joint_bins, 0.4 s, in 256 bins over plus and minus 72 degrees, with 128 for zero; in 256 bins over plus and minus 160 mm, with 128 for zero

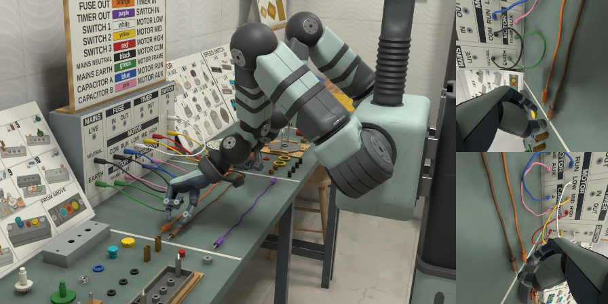R joints 138 -9 40 126 67 7 15, 445 -173 39, 1 -59 -80, 100 0 1, 11, tips 13 23 104, 13 56 106, 5 36 62, -8 34 55. L joints 137 1 38 129 69 14 9, 454 209 41, 2 58 -81, -100 3 -1, 10, tips 13 -23 105, 13 -56 106, 5 -37 62, -8 -34 55. Torso joints 659. Base. Camera -45 1185 566, 34 -88 -32, -93 -37 3

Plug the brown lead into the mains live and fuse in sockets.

128 128 128 128 128 129 128 35 128 128 128 128 128 128 128 128 128 128 128 128 128 128 128 128 128 128 128 32 128 128 128 128 128 128 128 128 128 128 128 128 128 128 128 128
